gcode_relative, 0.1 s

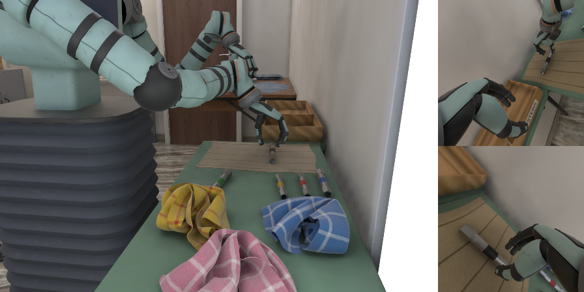R 491 80 48, 0 0 -100, 100 -3 0, 31, tips 13 18 105, 18 61 106, 3 61 105. L 394 348 192, 0 -1 -100, -90 43 0, 39, tips 13 -13 104, 18 -66 105, 4 -65 105. Base. Camera 482 -786 297, -14 95 -29, 99 14 -1

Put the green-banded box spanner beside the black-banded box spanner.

T1 G91 G1 X-9.1 Y-17.4 Z1.1 A0.1 B0.1 C-0.8 S31.3
T2 G91 G1 X-0.2 Y-0.6 Z0.3 A0.0 B0.0 C0.0 S39.3
